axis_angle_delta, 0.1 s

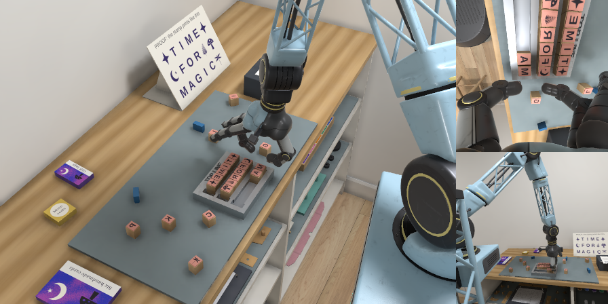R 469 -372 68, 14 -4 -99, 97 -17 14, 35, tips 0 -30 158, 30 124 157, 0 28 160, -30 124 157. Base. Camera 199 599 996, 26 -69 -67, -94 -35 0

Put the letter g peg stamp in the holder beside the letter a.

position: 0.5 -4.7 -0.6; rotation: 0.30 0.84 -0.46 4.4; gripper: 3.5; thumb: 0.0 0.0 0.0; index: 0.0 0.0 0.0; middle: 0.0 0.0 0.0; ring: 0.0 0.0 0.0
base: 0.0 0.0 0.0
